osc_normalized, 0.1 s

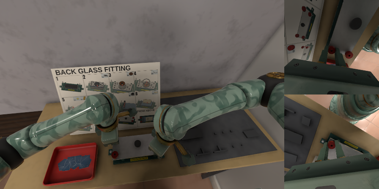R 294 -101 66, -1 0 -100, -65 76 0, 22. L 354 75 68, -1 0 -100, -100 -9 1, 22. Base. Head -7 49. Camera 153 -9 547, 66 -8 -75, -12 -99 0

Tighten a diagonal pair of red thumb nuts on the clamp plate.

[0.000, 0.000, 0.000, 0.003, -0.001, -0.180, 1.00, 0.000, 0.000, 0.000, 0.003, -0.002, -0.182, 0.99, 0.000, 0.000, 0.000, 0.000, 0.000]
